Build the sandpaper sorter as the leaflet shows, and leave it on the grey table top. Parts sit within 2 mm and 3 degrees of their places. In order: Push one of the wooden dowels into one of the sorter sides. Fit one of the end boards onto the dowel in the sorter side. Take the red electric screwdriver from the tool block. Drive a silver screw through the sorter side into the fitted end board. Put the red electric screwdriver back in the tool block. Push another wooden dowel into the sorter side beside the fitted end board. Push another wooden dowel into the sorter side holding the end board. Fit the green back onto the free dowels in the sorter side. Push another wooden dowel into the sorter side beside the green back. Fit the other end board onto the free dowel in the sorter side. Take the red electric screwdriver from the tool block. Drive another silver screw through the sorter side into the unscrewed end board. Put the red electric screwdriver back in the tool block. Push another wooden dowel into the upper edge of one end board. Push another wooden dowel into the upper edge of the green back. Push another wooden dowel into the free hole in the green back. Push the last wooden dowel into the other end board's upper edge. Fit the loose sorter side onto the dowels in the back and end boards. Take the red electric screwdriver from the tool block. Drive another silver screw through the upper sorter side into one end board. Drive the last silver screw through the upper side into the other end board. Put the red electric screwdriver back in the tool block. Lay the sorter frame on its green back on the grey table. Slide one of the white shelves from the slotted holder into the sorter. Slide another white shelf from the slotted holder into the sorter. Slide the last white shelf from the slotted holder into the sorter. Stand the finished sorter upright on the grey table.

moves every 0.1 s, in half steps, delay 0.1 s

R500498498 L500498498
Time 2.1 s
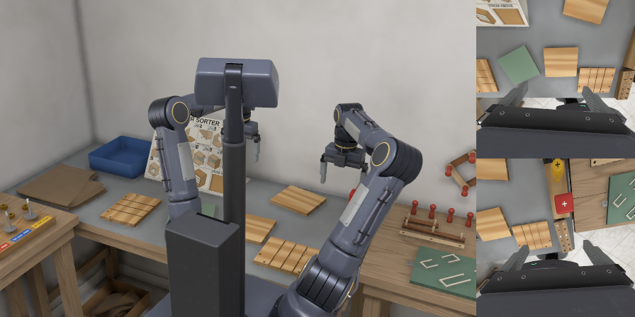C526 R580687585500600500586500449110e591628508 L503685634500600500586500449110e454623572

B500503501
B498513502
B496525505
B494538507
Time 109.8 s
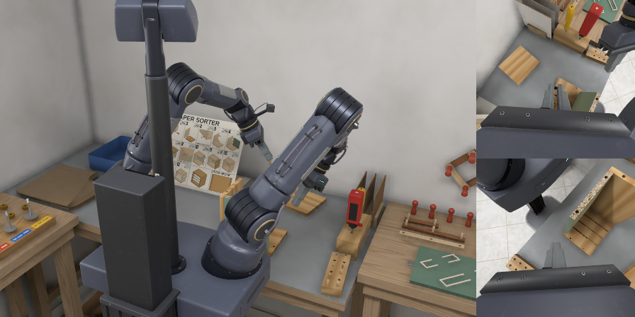C526 R549704584453587484468500595000e566607531 L532685627550587498497500400006e468601565

B485442501
B484439500
B484437500
B483434501
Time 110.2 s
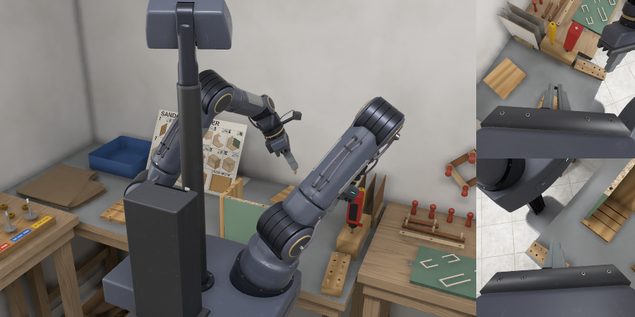C526 R569704566453587484468500595000e586607514 L553685609550587498497500400006e489601548

B482430501
B482430501
B482431500
B482431501
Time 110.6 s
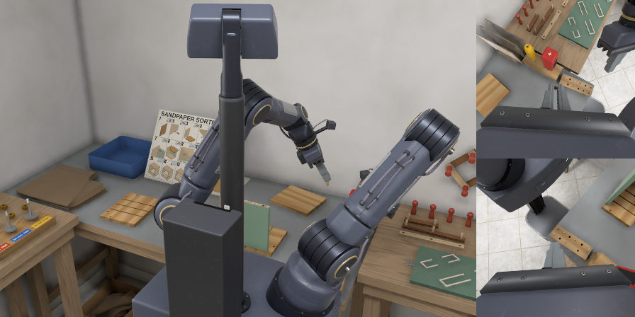C526 R593704546453587484467500595000e610607493 L576685589550587498497500400006e512601527

B482432501
B483435501
B484438500
B485442500
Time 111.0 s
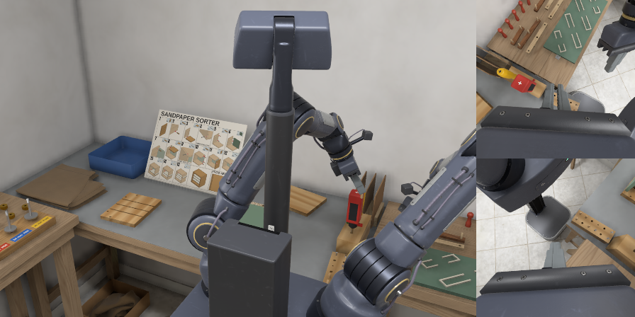C526 R615704527453587484467500595000e632607475 L598685570550587499497500400006e534601509

B486447500
B488454501
B489459501
B491465500
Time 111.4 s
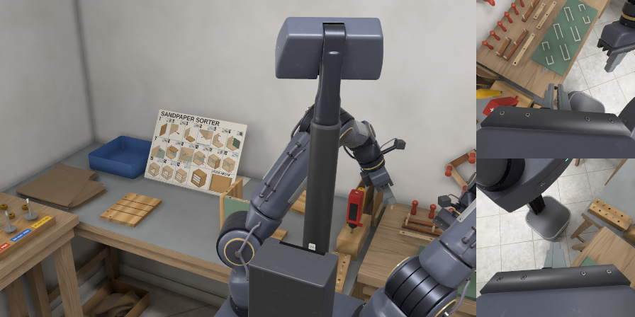C526 R633704512453587483467500594000e648607461 L615685555550587499497500400006e550601495

B492471500
B495479500
B497486500
hold
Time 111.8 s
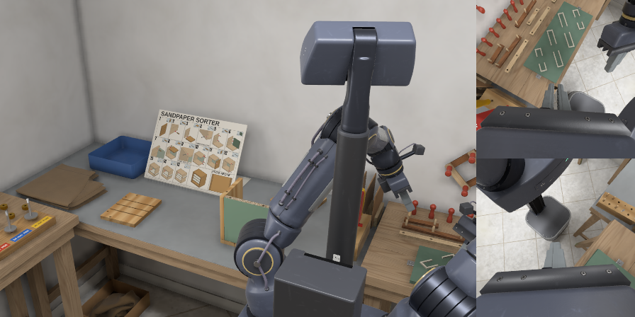C526 R639704507453587483467500594000e656607454 L622685549550587499497500400006e558601488

hold
hold
L498498498
hold
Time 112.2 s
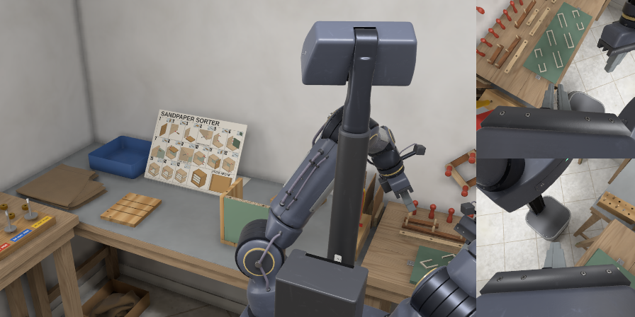C526 R639704507453587483467500594000e656607454 L622685550550587499497500400006e558601488

hold
hold
hold
R530488493499512492540
R565476486498524482540
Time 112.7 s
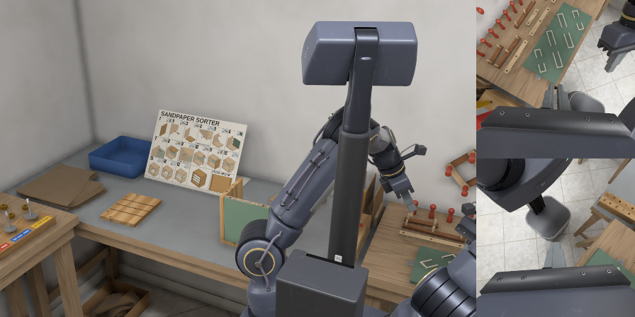C526 R640704507453587484468500595000e656606453 L622685550550587499497500400006e559601488

R589466482500534476540
R599464482500538474540
R603462481498538472532
R603462481498538472500
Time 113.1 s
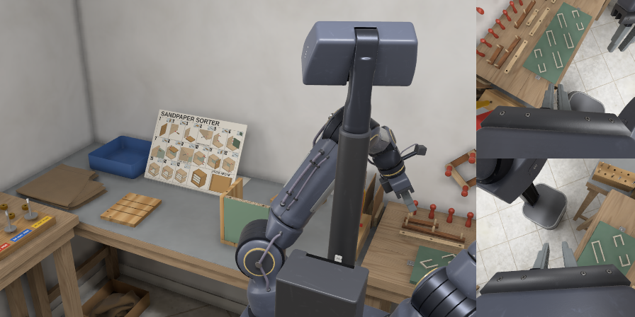C526 R660697503466594494494504600039e650602445 L622685549550587499497500400006e559601488

R603462479498538472500
R605462479498538472500
R601462479498538474500
R599464480498536474500
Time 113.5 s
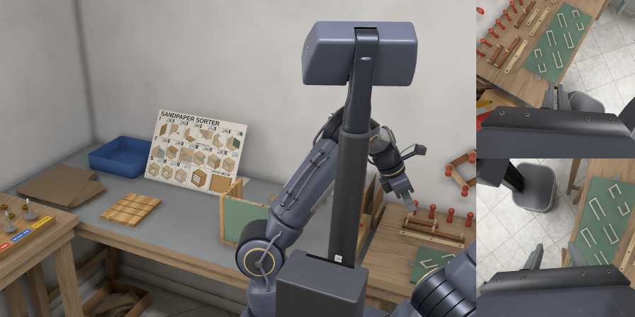C526 R683689499485599499523505597050e648600442 L622685550550587499497500400006e559601488

R585468481498532476500
R565474486498524482500
R535484491499512490500
R508496497500504496500
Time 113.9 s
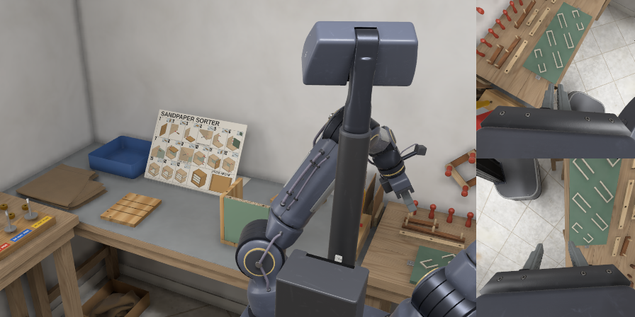C526 R700683496499600500543501590050e648600443 L622685550550587499497500400006e559601488

hold
hold
hold
hold
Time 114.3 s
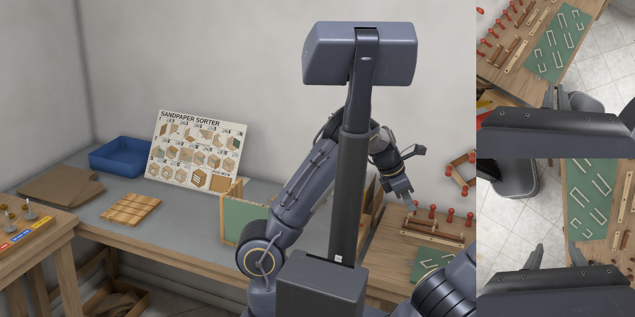C526 R700683496500600500544500590050e648600443 L622685550550587499497500400006e559601488

B500502500
B502507500
B504514500
B506522500
B508529501
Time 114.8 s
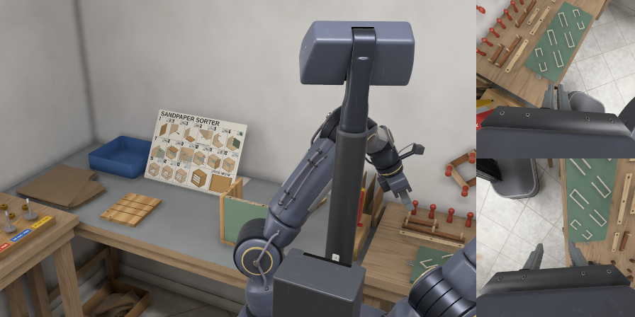C526 R697683498500600500544500590050e644600446 L619685552550587499497500400006e554601492

B509536501
B511543501
B513548501
B514553501
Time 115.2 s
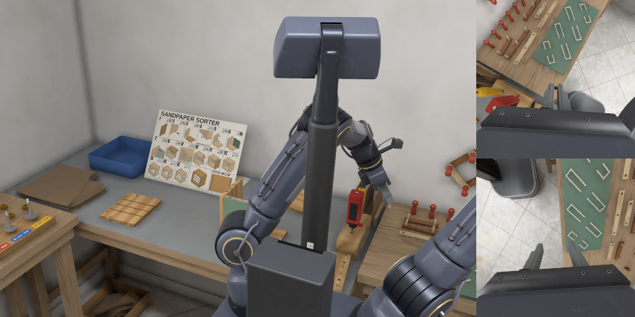C526 R681683512500600500544500590050e630600458 L603685565550587499498500400006e540601504

R500498498 B515559501
B516562501
B517565502
B517566502
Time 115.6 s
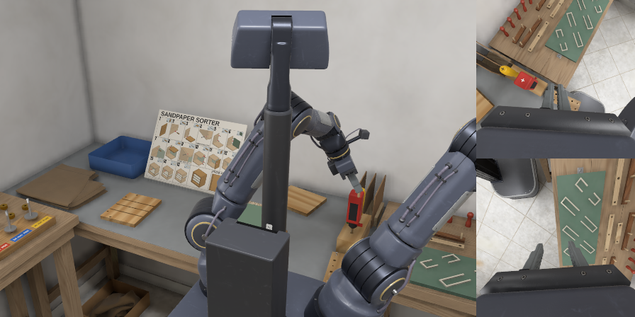C526 R660683530500600500543500590050e609600476 L582685583550587499498500400006e519601521

B518570501
B518570501
B518570501
B518567501
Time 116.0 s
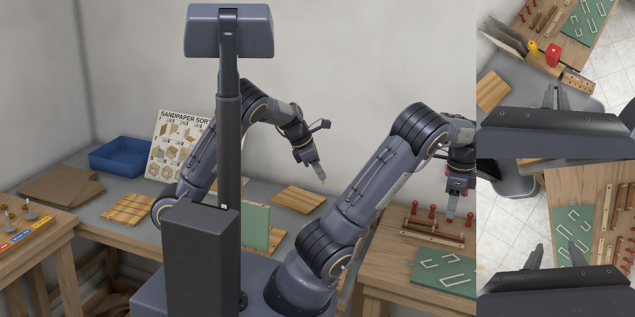C526 R639683548500600500543500590050e585600497 L561685601550587499498500400006e495601541

B518566502
B516563502
B515560501
B515555501
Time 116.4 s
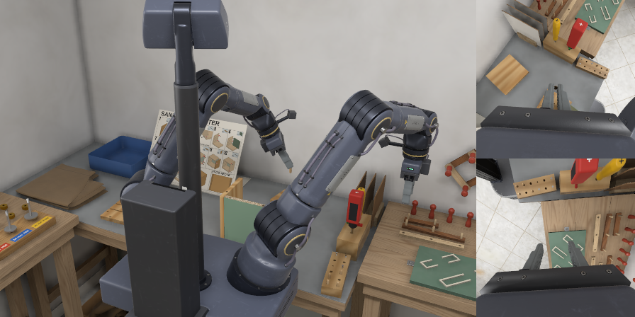C526 R617683567500600499543501590050e563600515 L538685620550587499499500400006e473601559

B514552501
B512546501
B510540501
B509533501
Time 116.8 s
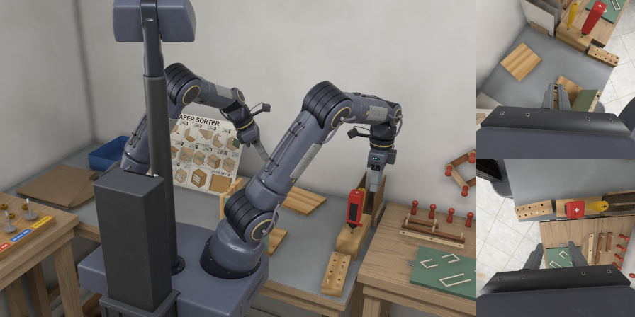C526 R600683582500600500543500591050e547600529 L521685634550587499499500400006e457601573

B507525500
B505519500
B503511500
hold
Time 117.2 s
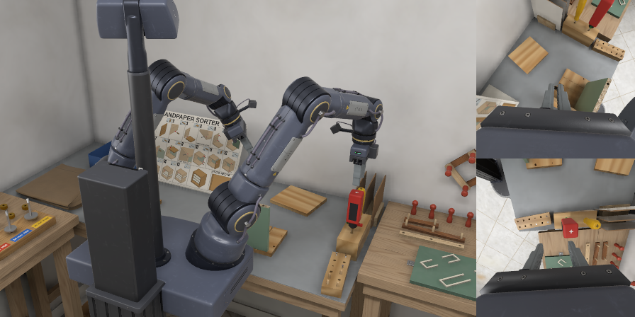C526 R591683589500600499542501591050e540600535 L512685641550587499499500400006e450601578

hold
hold
hold
hold
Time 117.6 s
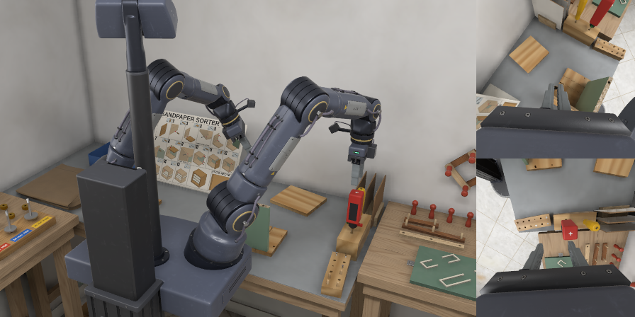C526 R592683589500600500542500591050e540600535 L513685641550587500499500400006e450601578

hold
hold
hold
L496496498
L494490497
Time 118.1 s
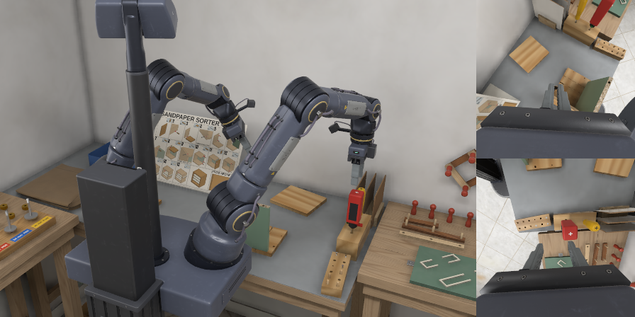C526 R591683589500600500542500591050e540600535 L512685641550587499499500400006e450601578

L487482493502504498500e478486500
L481472488504506498500e460478501
L473462484504508498500e446472501
L468454483504510498500e436470501
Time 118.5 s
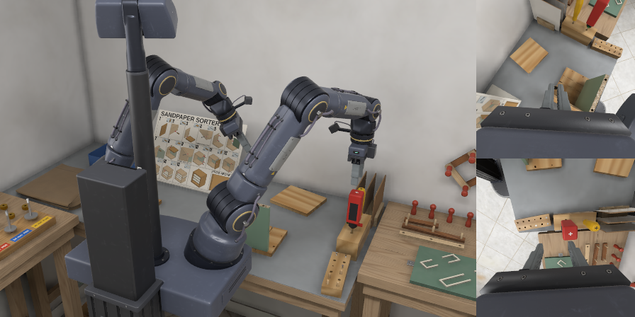C526 R591683589500600500542501591050e540600535 L509679639551586499496502400006e442597578

L462450481506510497500e422468505
L456448482506512496500e412470507
L452446480506514496500e405474510
L448446482506514496500e399480513
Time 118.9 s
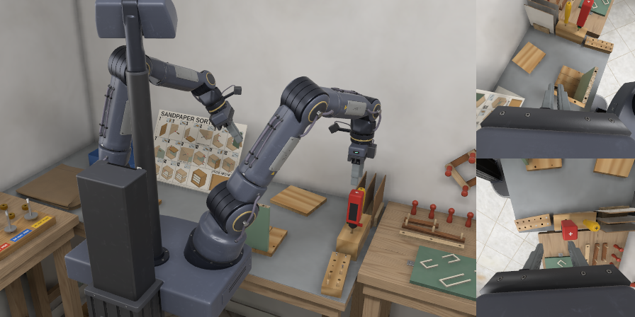C526 R591683589500600500542500591050e540600535 L499667635554584498485507401006e423590580

L444446483506514496500e393488517
L443450485506514496500e395496519
L443456487506514496500e397502521
L445460491506512496500e405508520
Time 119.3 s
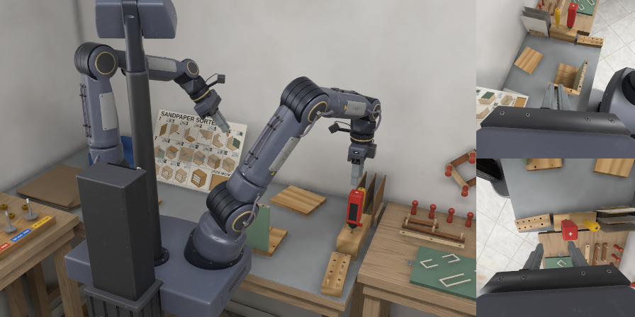C526 R591683589500600500542500591050e540600535 L488657632557582496476512404006e399589583

L447464492504510496500e415512519
L449470494504510496500e423516517
L458476498504508496500
L466482499502506496500
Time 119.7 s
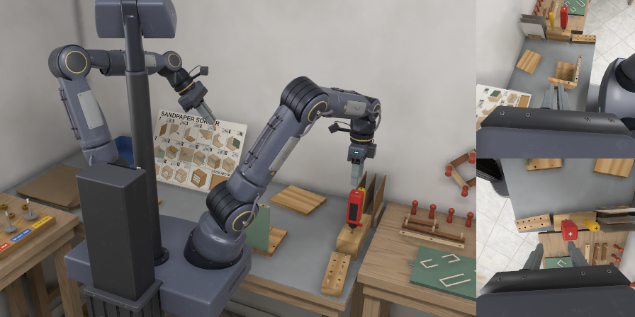C526 R591683589500600500542500591050e540600535 L479651632559581495471516406006e383592587

L476486498502504498500
L486492499
L494496499
hold
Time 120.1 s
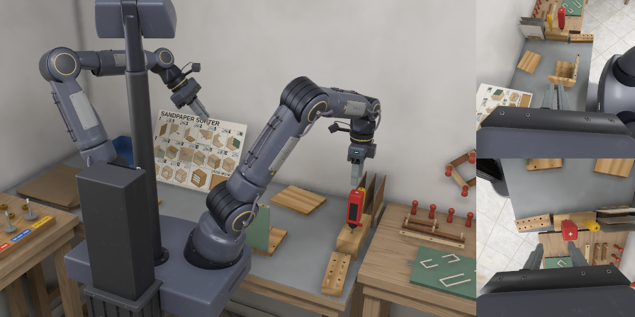C526 R591683589500600500542500591050e540600535 L475649632559580494469516406006e378594588

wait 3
L498498498502502500500
L496498498504504500500
L496498496506504501500
L496498496508504503500
